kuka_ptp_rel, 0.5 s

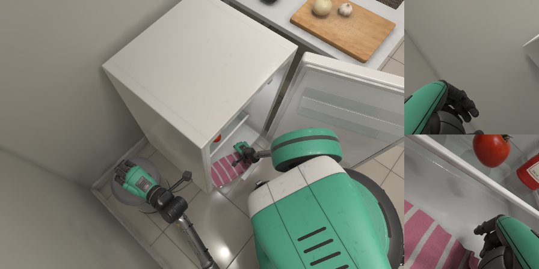R joints 3 16 4 58 -36 -27 99, 248 -460 144, -9 3 -100, 44 -90 -7, 71, tips 15 -12 123, 15 104 124, 6 43 75, -10 40 71, -22 39 62. L joints 78 -3 -48 89 8 -43 27, 691 -209 804, 55 -46 -70, -54 44 -72, 20, tips 15 -29 125, 21 -64 125, 4 -64 125, -12 -65 122, -28 -68 109. Torso joints 21. Camera 425 42 1637, 2 -40 -92, -100 5 -5

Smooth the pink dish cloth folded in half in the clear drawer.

R: PTP_REL {A1 0.49, A2 1.31, A3 -1.29, A4 -0.88, A5 7.26, A6 0.23, A7 -3.54}
R: GRIP(56.7)
R: SET_thumb({thumb_x 0.1, thumb_y 5.7, thumb_z 0.7})
R: SET_index({index_x 0.2, index_y -7.1, index_z 1.0})
R: SET_middle({middle_x 0.0, middle_y 1.0, middle_z -0.1})
R: SET_ring({ring_x 0.3, ring_y -0.9, ring_z -4.6})
R: SET_little({little_x 0.4, little_y 0.4, little_z -0.4})
L: GRIP(20.3)
